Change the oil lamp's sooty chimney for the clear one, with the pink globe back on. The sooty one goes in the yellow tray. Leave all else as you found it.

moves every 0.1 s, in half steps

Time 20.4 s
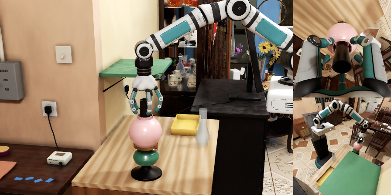C516 R499628629501600500466500406073t500456647i543486647m526536647r474536647l457486647e592524638

R504536502t500505499i492502498m495493498r505493498l508502498
R503514501t500501500i499500500m499499500r501499500l501500500
Rt500501500i498501500l500500499
Rt500504499i495502499m496495499r504495499l506502499
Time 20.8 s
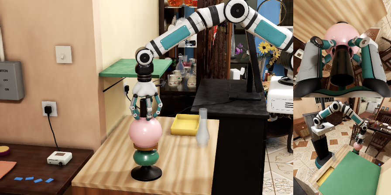C516 R499633629500600500466500406064t500461646i537488647m524533647r476533647l461487647e591526638

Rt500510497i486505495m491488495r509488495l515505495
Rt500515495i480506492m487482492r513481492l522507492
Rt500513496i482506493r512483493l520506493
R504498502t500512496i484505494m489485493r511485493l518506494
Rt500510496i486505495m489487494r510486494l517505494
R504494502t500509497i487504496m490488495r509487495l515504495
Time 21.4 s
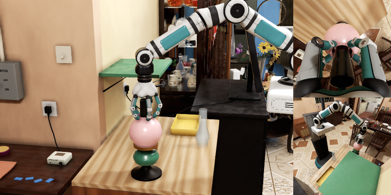C516 R499633629500600500466500406060t500463646i535489646m523531646r477531646l463488646e591526638

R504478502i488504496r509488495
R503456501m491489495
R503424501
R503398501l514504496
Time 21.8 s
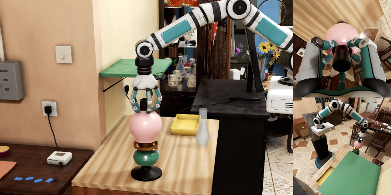C516 R499623629500600500466500406060t500463646i535488646m523530646r477531646l463488646e593523638

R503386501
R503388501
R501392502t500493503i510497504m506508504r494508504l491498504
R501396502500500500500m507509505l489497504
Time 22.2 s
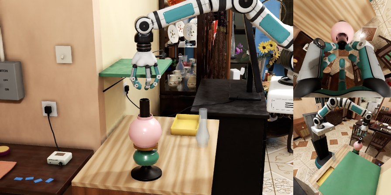C516 R499599629500600500466500406045t500468645i528491644m517524644r483524644l472491645e599517639

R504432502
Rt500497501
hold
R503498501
